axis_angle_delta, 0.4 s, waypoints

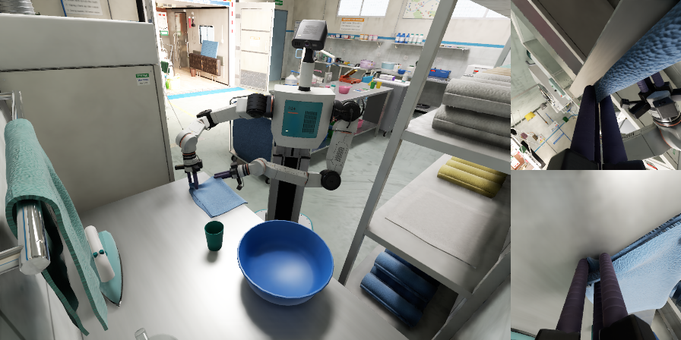R 362 -520 864, 15 14 -98, -95 31 -10, 21. L 256 -433 865, 9 -95 -31, 88 -7 48, 11. Camera 1373 -169 1591, -86 -4 -51, -8 100 6

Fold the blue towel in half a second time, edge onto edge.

right position: 0.3 0.1 -0.5; rotation: 0.44 -0.48 0.76 0.3; gripper: 1.0
left position: -0.1 0.0 -0.2; rotation: 0.91 -0.05 -0.40 0.5; gripper: 0.0
